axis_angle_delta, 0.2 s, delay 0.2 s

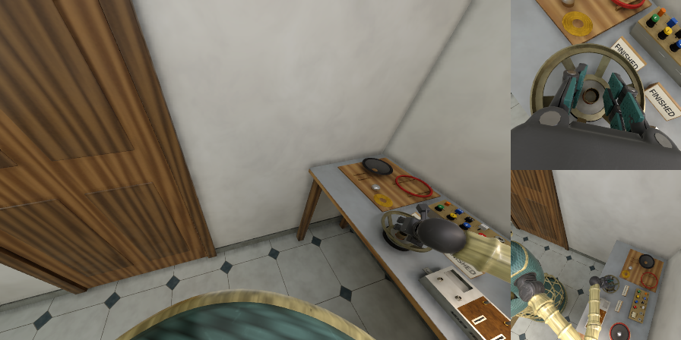R 611 -458 78, 62 -28 -74, -40 -92 1, 40. Base. Camera 133 19 667, 74 18 -65, 24 -97 0

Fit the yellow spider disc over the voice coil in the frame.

position: 1.6 -0.1 5.3; rotation: 0.09 -0.07 0.99 0.5
base: 0.0 0.0 0.0
